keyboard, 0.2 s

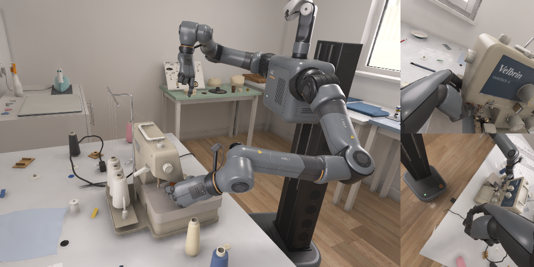R -58 238 1142, -28 83 49, 26 55 -79, 0, tips 35 77 95, 30 110 121, 6 40 65, -13 38 60. L -51 451 651, -42 52 74, 79 -19 59, 6, tips 17 -29 124, 25 -60 125, 6 -45 64, -14 -43 57. Base. Camera 1312, 2 38 92, 100 -6 0

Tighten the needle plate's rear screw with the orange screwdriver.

L> d1 r4 s1 x6
